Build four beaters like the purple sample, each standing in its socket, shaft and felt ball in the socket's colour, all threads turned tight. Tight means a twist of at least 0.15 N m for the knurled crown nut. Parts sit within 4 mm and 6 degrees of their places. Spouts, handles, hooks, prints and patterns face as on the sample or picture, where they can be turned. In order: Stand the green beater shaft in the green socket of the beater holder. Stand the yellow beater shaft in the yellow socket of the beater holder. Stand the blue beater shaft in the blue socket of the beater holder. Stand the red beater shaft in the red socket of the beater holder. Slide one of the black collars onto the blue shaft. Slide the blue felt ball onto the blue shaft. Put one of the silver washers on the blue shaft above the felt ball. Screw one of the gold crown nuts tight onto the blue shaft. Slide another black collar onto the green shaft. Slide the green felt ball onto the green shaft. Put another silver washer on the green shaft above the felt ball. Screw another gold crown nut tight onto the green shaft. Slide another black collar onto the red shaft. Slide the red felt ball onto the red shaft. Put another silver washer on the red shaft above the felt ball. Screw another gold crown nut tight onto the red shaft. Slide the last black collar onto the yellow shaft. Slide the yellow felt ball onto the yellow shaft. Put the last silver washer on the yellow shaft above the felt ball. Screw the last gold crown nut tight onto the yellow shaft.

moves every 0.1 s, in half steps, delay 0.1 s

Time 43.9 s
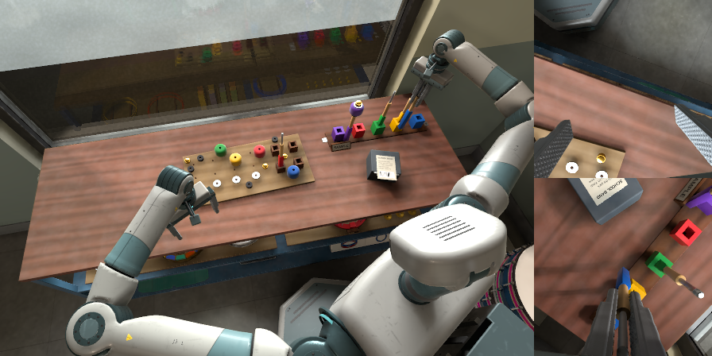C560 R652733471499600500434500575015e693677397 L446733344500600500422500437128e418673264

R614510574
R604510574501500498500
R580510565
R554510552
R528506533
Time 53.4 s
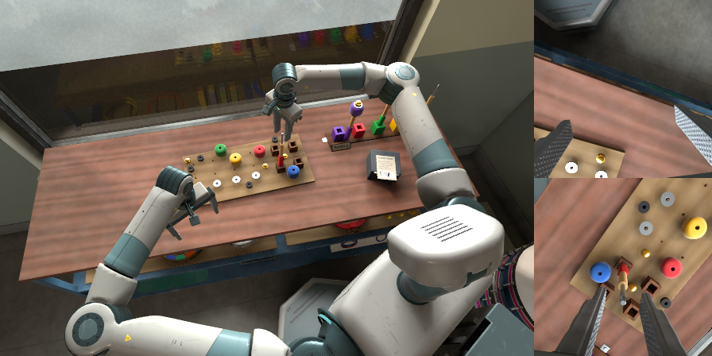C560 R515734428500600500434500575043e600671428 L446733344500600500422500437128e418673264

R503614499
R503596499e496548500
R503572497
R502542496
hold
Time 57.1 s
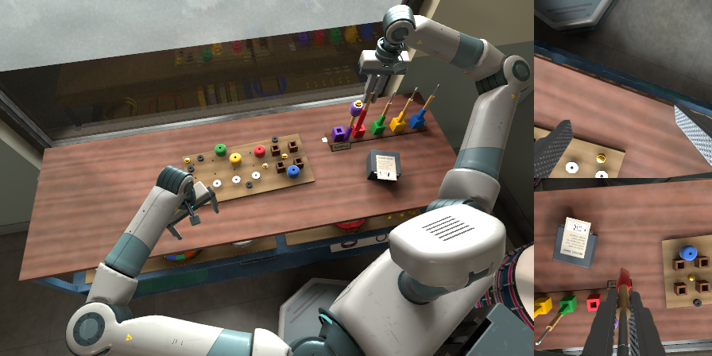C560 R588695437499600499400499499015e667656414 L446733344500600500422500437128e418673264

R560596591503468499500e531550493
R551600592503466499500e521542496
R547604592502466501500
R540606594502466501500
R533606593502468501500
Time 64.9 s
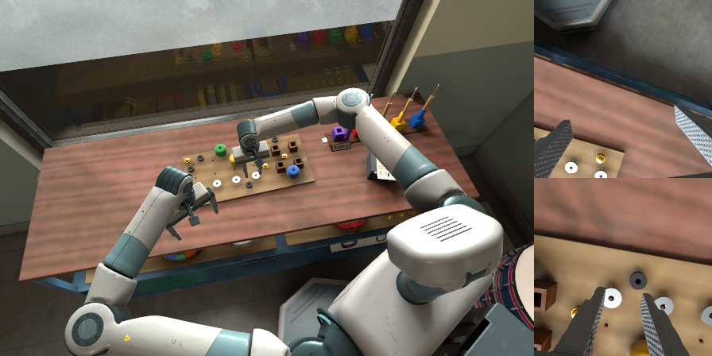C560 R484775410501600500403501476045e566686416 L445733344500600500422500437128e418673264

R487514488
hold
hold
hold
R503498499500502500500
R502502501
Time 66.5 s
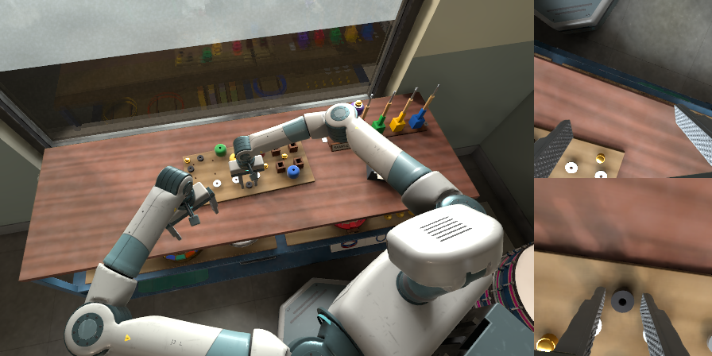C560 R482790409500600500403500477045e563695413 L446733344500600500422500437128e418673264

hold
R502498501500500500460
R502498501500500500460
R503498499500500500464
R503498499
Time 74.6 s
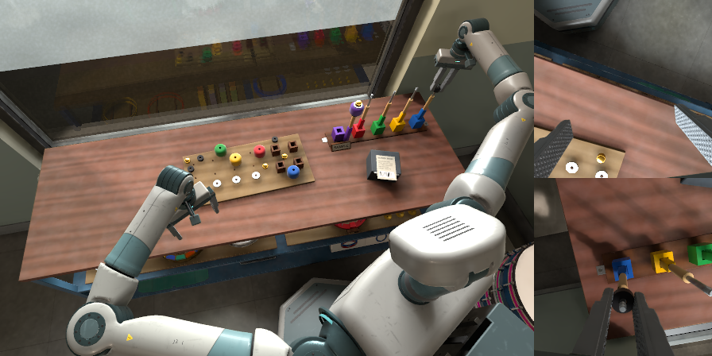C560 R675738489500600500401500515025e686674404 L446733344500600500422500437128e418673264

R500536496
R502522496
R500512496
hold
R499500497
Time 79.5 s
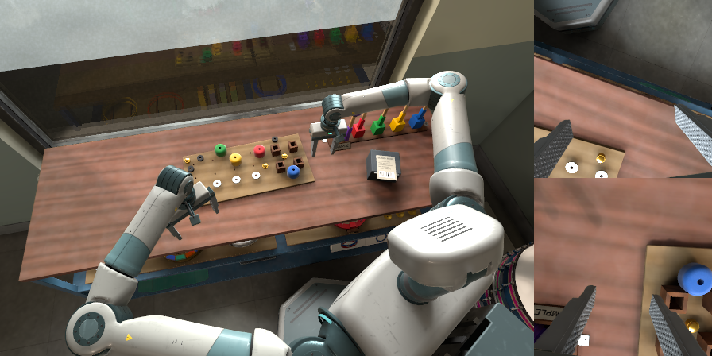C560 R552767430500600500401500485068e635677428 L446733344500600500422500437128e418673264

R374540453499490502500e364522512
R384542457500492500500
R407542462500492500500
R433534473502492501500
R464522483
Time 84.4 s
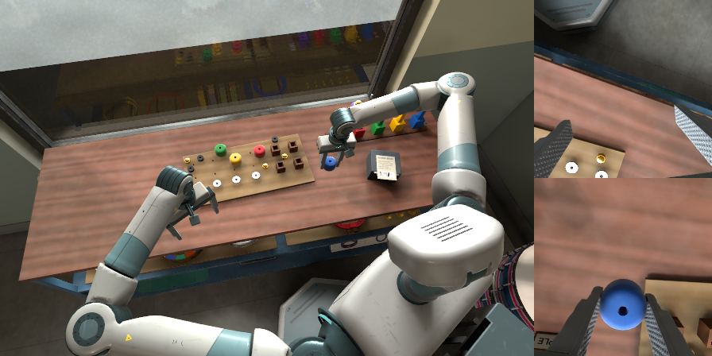C560 R568762417499600500401499486051e651675424 L446733344500600500422500437128e418673264

R636442512501508498500e639486440
R635442518500508500500
R634444522499508497500
R633446528499508497500
R630446536499508497500
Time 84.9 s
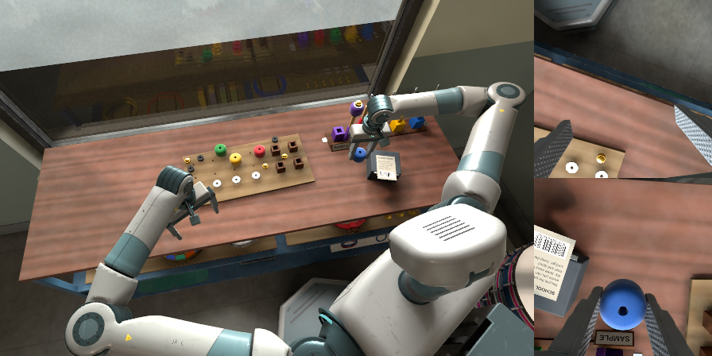C560 R595751420499600500400499492051e679674409 L446733344500600500422500437128e418673264

R630446542501508498500
R628446547501508498500
R625446553501508498500
R620448560501508498500
R618448565501508498500e545518447
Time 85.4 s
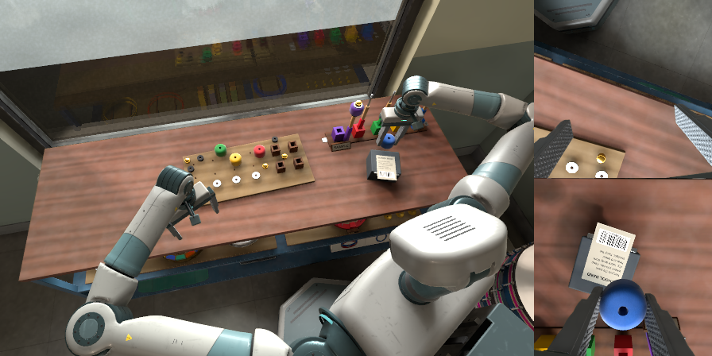C560 R620741430500600500400500497051e697678393 L446733344500600500422500437128e418673264

R616450571501508498500e531516461
R614452576501508498500e523514470
R611452584501508498500e512506486
R607454589501508498500e502502496
R602456593503508499500
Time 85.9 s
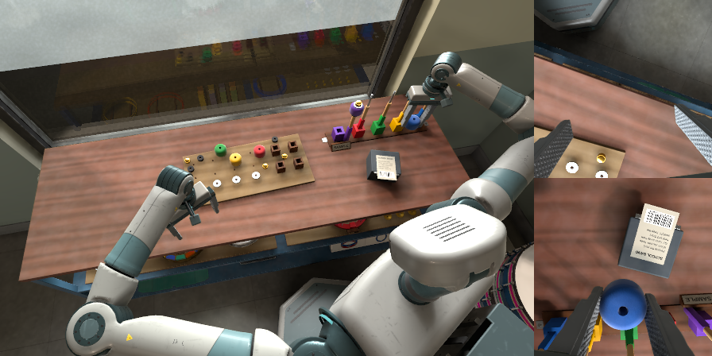C560 R642732446499600499400499502051e702680387 L446733344500600500422500437128e418673264

R598458598503508499500
R594460603503508499500
R590462608501508498500
R584464612502508496500
R581470615502508496500
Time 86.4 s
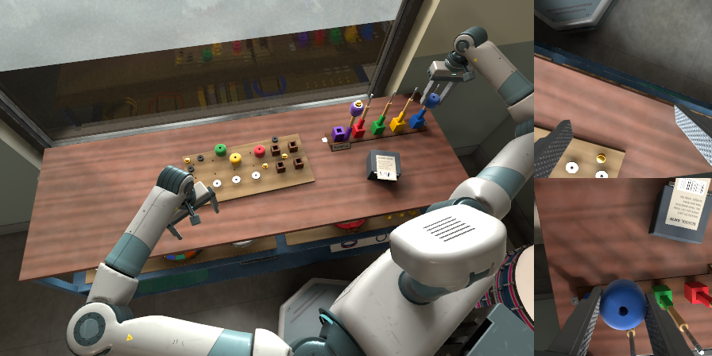C560 R661724466498600498400499508051e698678392 L446733344500600500422500437128e418673264

R574476614503508497500
R568484610503508497500
R556492592503510497500
R541498569e442474548
R525500540503506497500e462480530
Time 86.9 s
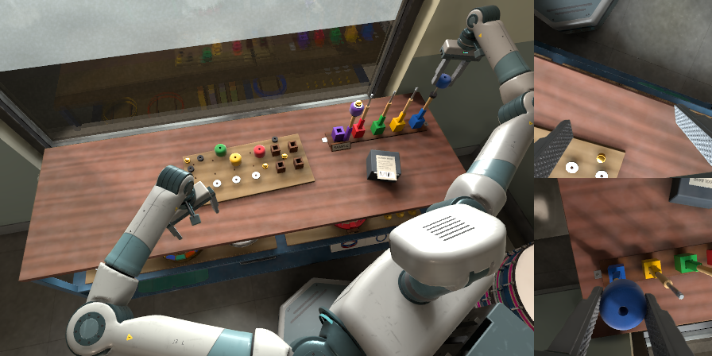C560 R674722486499600499401499514051e686672404 L446733345500600500422500437128e418673264

R511498520
hold
R500496500
hold
hold
R497506497
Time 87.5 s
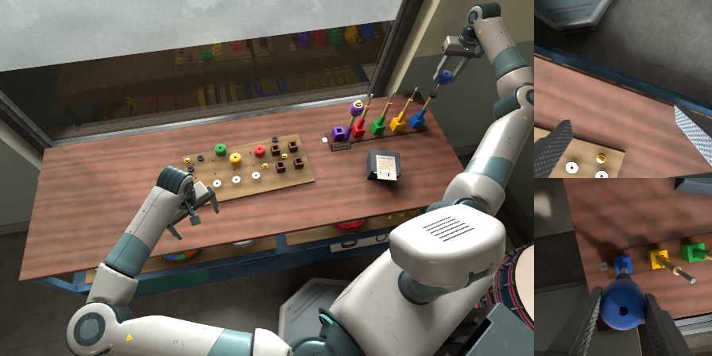C560 R676722489500600500401500515051e684671405 L446733344500600500422500437128e418673264

R497514497
R497520497
R497522497
R499524497
R500528496
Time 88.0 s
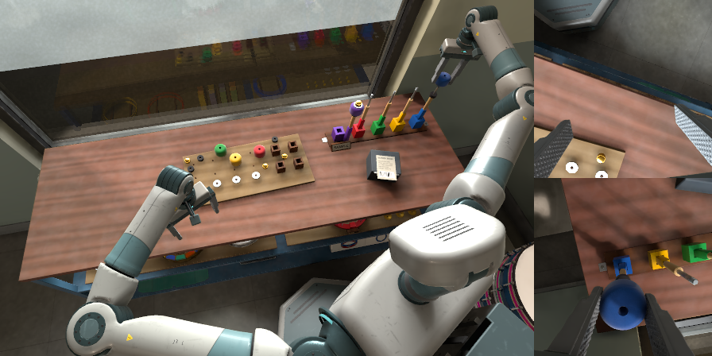C560 R675726489500600500401500515051e684672405 L446733344500600500422500437128e418673264

R500542496
R500554496
R499556497
R499550497
R499534497
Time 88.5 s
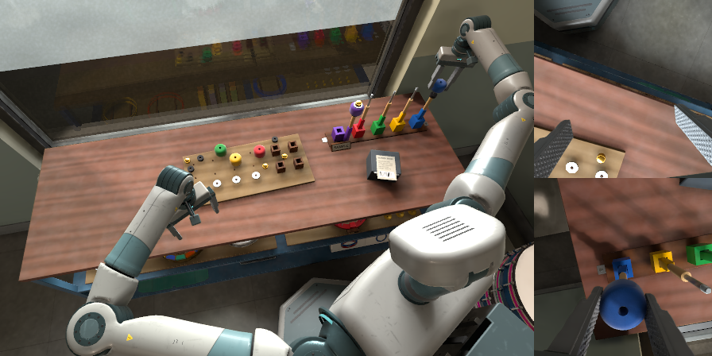C560 R675735489500600500401500515051e685674404 L446733344500600500422500437128e418673264

R500520496
R500510496
hold
hold
hold
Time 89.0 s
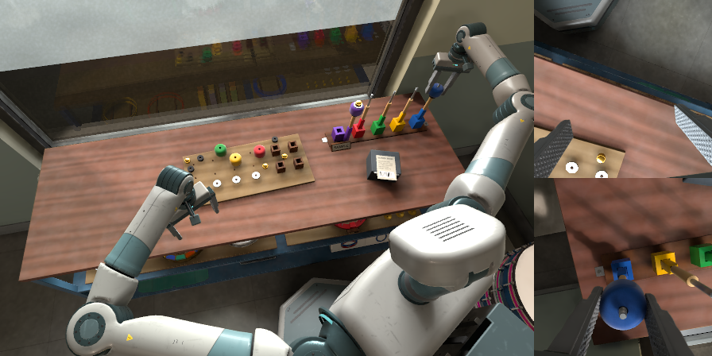C560 R675739489500600500401500515051e686675404 L446733344500600500422500437128e418673264

hold
R501500498500500500517
hold
hold
hold
hold
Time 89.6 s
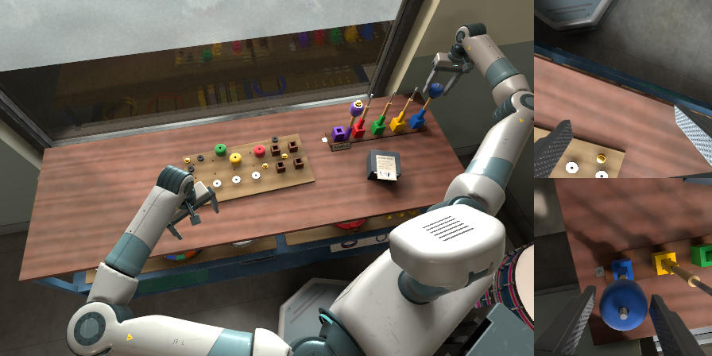C560 R676740489500600500401500515068e686675404 L446733344500600500422500437128e418673264

hold
hold
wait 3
R498494495
hold
hold
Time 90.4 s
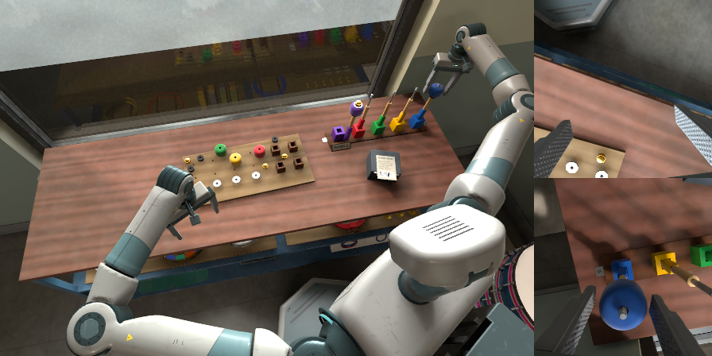C560 R675739489500600500401500515068e686675404 L446733344500600500422500437128e418673264

hold
R500498496
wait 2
R495494474
R488492450
R467492422
R441496405500500500482
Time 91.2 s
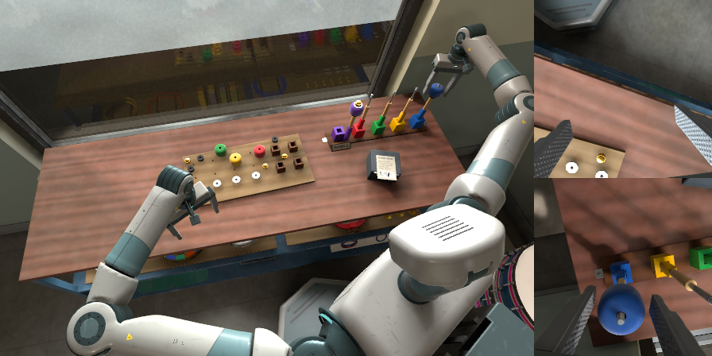C560 R674739483500600500401500515068e691677399 L446733345500600500422500437128e418673264

R411502406
R386508413
R371514424
R365516434
R361518439
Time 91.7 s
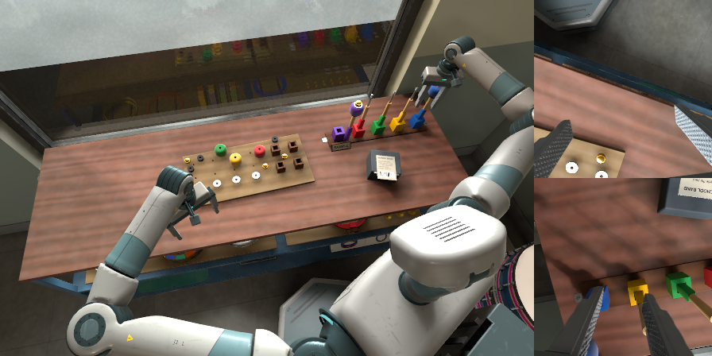C560 R656741469501600501401501515050e696678394 L446733344500600500422500437128e418673264

R359518443
R358518445
R359520447e449488546
R359520449e443486550
R359520449e435482554
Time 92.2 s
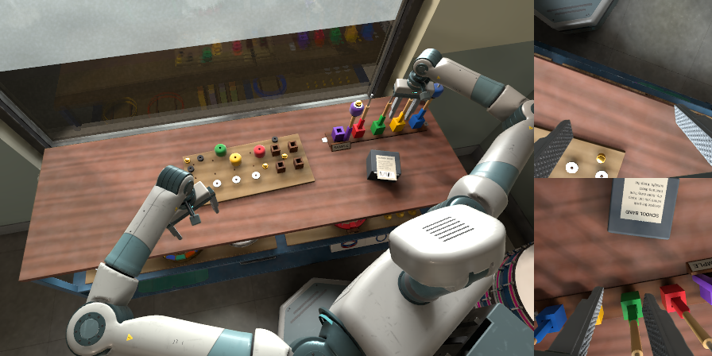C560 R628745458501600500401501515050e689677401 L446733344500600500422500437128e418673264

R358520451
R359520454
R359520454
R358522455
R359522454e395492561
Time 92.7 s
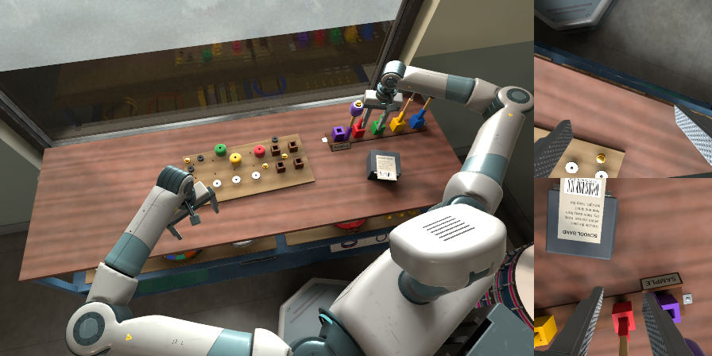C560 R600749450501600500401501515050e674675413 L446733344500600500422500437128e418673264

R358522455e385490559
R360524456
R360524456
R359524458
R359524458
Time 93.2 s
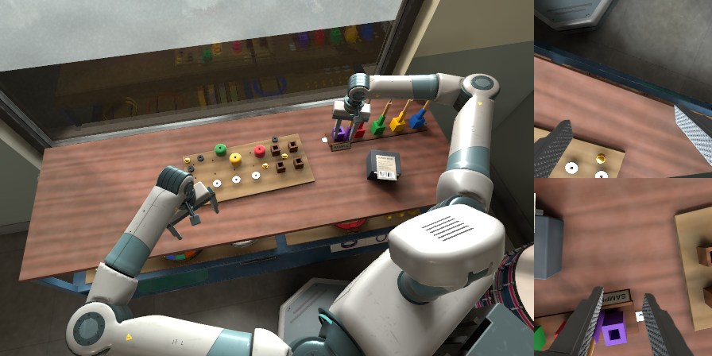C560 R572754442501600500401501515050e651674423 L446733344500600500422500437128e418673264

R359526458e358506535
R359526460
R359526458
R359528460
R361528459
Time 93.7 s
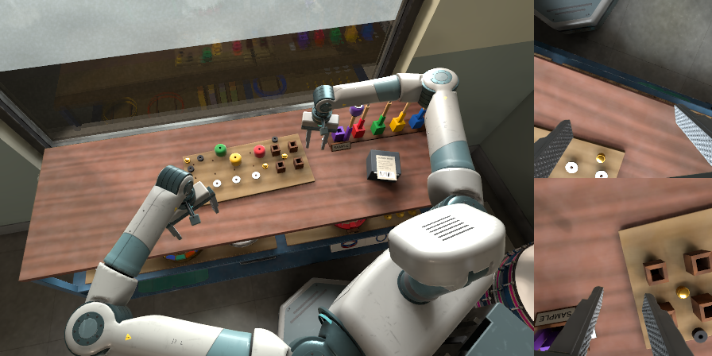C560 R544760434501600500401501515050e624675429 L446733344500600500422500437128e418673264

R361530461
R361532461e355518491
R361534461e354522482
R361536461
R363536460
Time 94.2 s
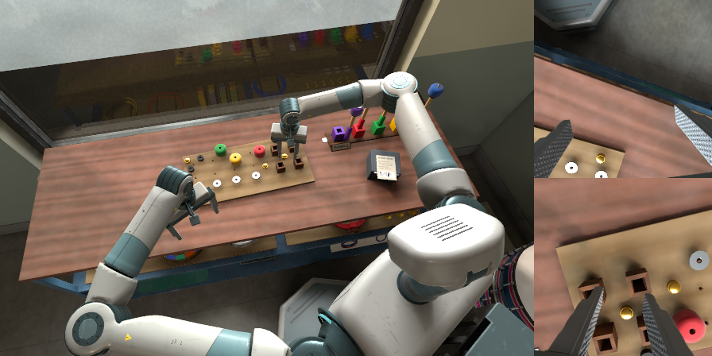C560 R516767427501600499401501515050e596679427 L446733344500600500422500437128e418673264

R371542461
R381544465
R406544471
R432538477
R462524487
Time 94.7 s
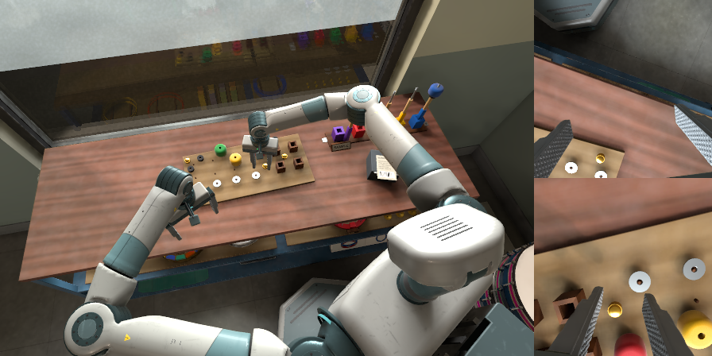C560 R492775420501600499401501515050e573687420 L445733344500600500422500437128e418673264

R483512493
hold
hold
hold
hold
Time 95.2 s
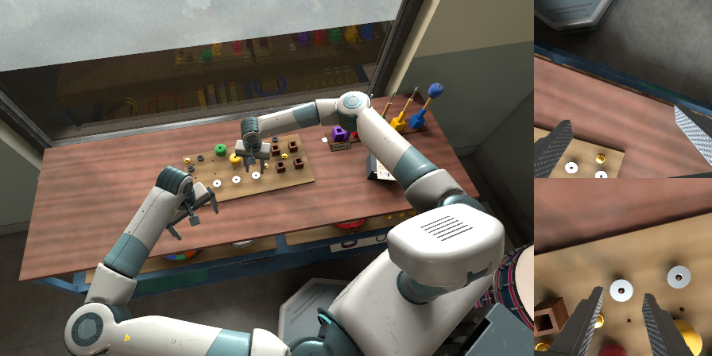C560 R488778419500600500401500515050e571688419 L446733344500600500422500437128e418673264

hold
hold
R506498502
hold
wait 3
R504518500
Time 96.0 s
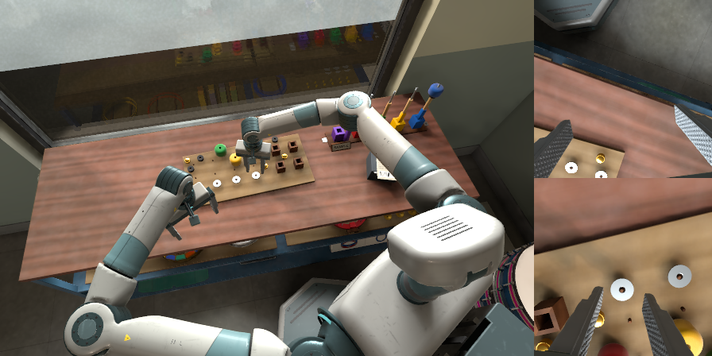C560 R489778419500600500401500515050e571688419 L446733344500600500422500437128e418673264

R504536500
R504548500
R503548499
R503538499
R503528499
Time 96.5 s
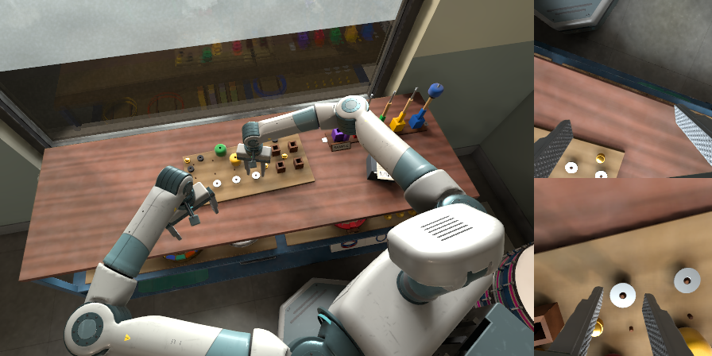C560 R489786420500600500401500515050e571693418 L446733344500600500422500437128e418673264

R503518499
hold
hold
R503500499
R503498499500500500460
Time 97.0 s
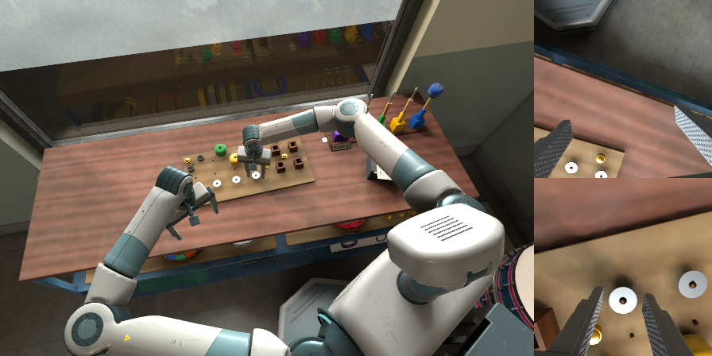C560 R489788419500600500401500515050e570694418 L446733344500600500422500437128e418673264

R503498499500500500460
R503498499500500500467
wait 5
R506474500
R513450501
R540422508
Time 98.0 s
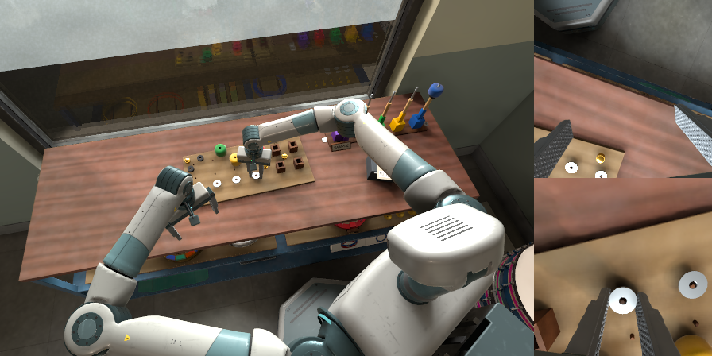C560 R489787419500600500401500515033e571693418 L445733344500600500422500437128e418673264

R572408514
R604408521
R621412525e616442543
R633422528e623446537
R637428530e628450530
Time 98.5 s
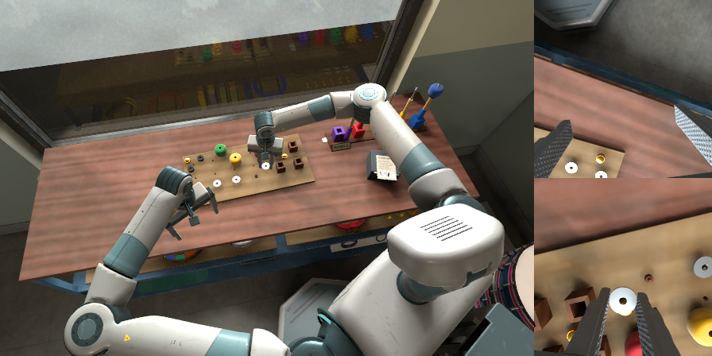C560 R505770423499600501401499515033e591681426 L446733344500600500422500437128e418673264

R639432530
R640436533
R642440534
R643442536
R642444538
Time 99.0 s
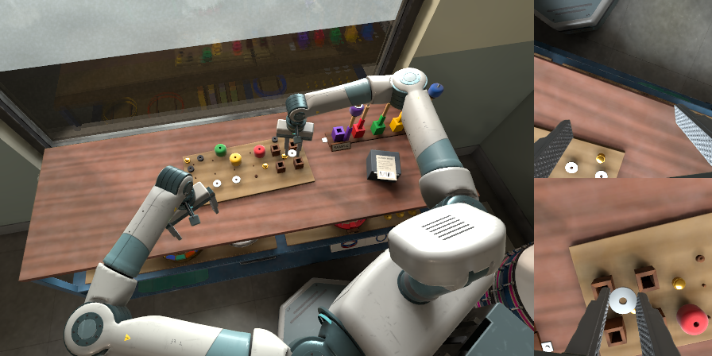C560 R532758429499600500401499515033e619673429 L446733344500600500422500437128e418672264

R642446538
R641448540
R641450540e628484472
R641452542e621488467
R641454542e615490462
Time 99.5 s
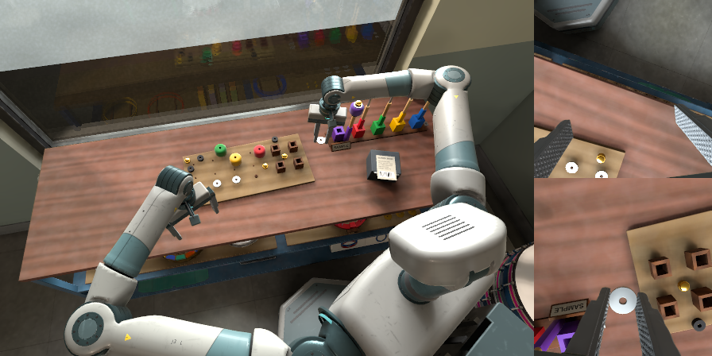C560 R560747438499600500401499515033e647670425 L446733344500600500422500437128e418673264

R640454544e614498458
R642456545e607500455
R641458546e601506453
R640458548e590506453
R640460548e588508449
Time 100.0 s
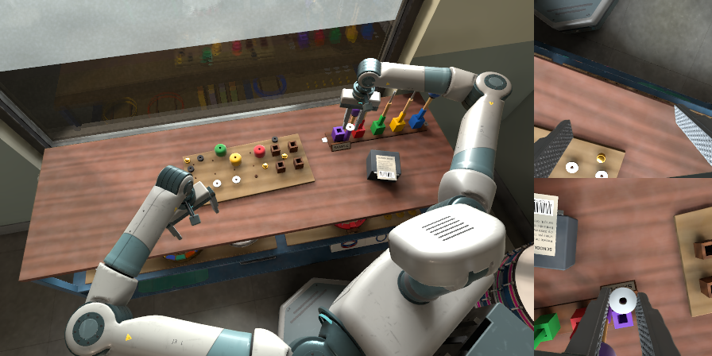C560 R588739447499600500401499515033e670670415 L446733344500600500422500437128e418673264

R641462551
R641464553
R641464553
R640466555
R639468556
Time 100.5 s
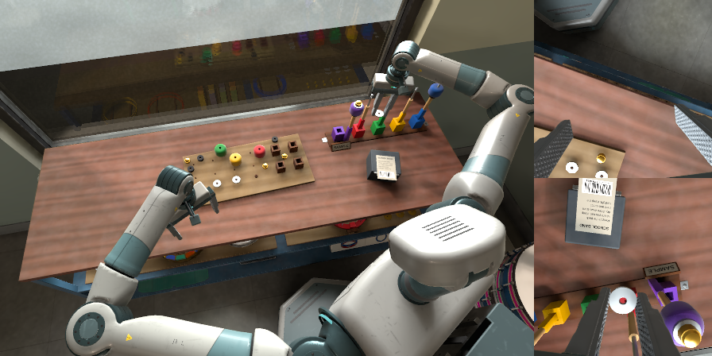C560 R615732458499600499401499515033e684673405 L446733344500600500422500437128e418673264

R638468558
R638470558
R637474560
R639476563
R637480566
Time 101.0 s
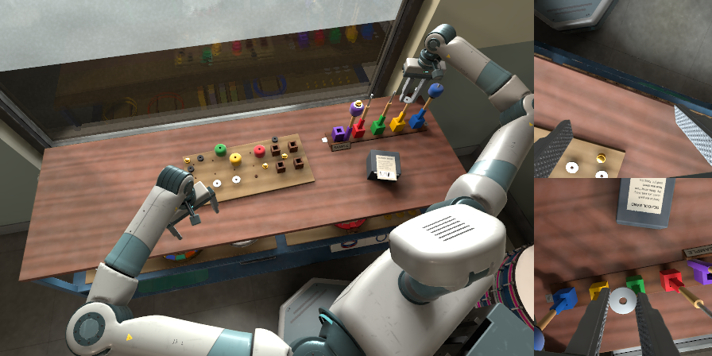C560 R643727470499600499401499515033e690675400 L446733344500600500422500437128e418673264

R634484569
R629492572
R620498570e468484526
R596504561e465482529
R571508548
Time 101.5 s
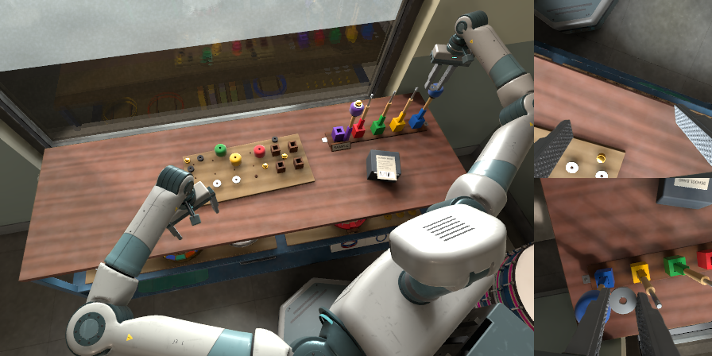C560 R669725484499600499401499515033e687673403 L446733344500600500422500437128e418673264

R539506531
R519502516
hold
hold
hold
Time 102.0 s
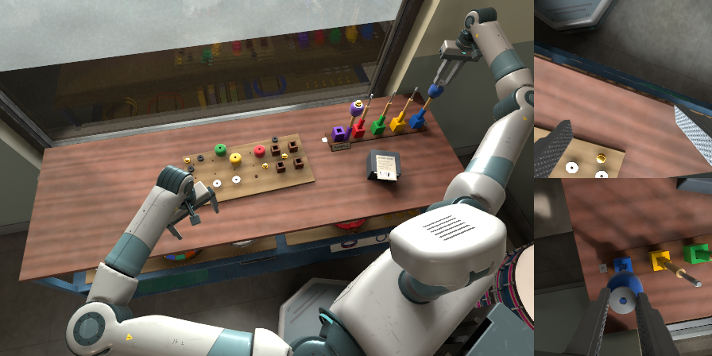C560 R676726489500600500401500515033e684672405 L446733344500600500422500437128e418673264

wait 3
R496496494
hold
R496496494
hold
hold
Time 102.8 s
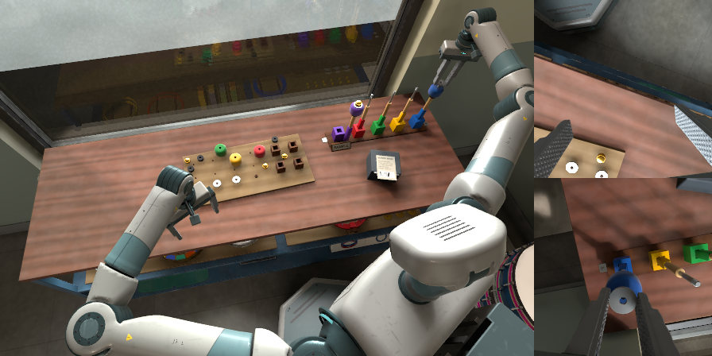C560 R675726489500600500401500515033e685672405 L446733344500600500422500437128e418673264

hold
R499500497
R500504496
R500506496
R500508496
R499512497
R499514497
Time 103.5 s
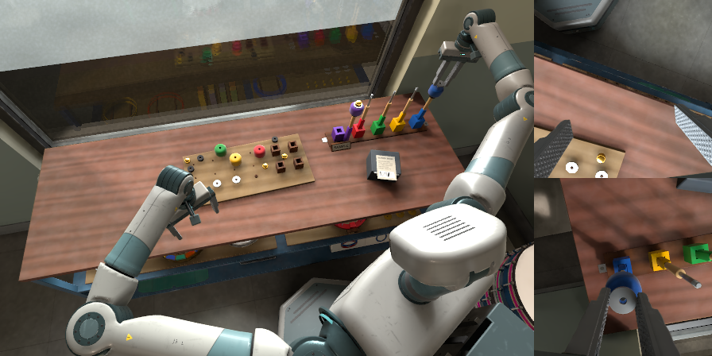C560 R675728489500600500401500515033e685672405 L446733344500600500422500437128e418673264

R500516496
R500512496
R500508496
hold
hold
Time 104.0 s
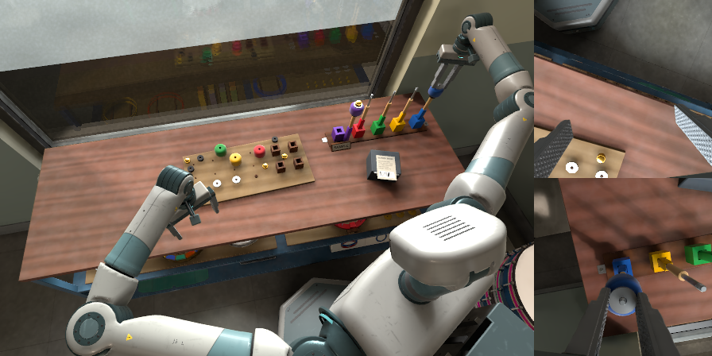C560 R675731489500600500401500515033e685673404 L446733344500600500422500437128e418673264

hold
hold
R501498498500500500518
hold
hold
hold
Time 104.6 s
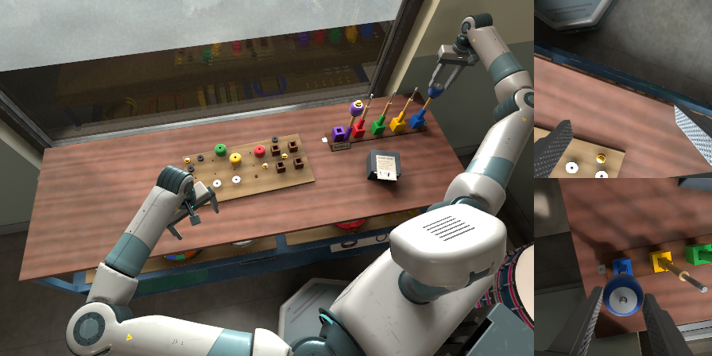C560 R675731489500600500401500515051e685673404 L446733344500600500422500437128e418673264

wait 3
R497490475500508500500
R491484453500518500500
R473482422502526501500
R451484402502530501489
R426496395500530500500
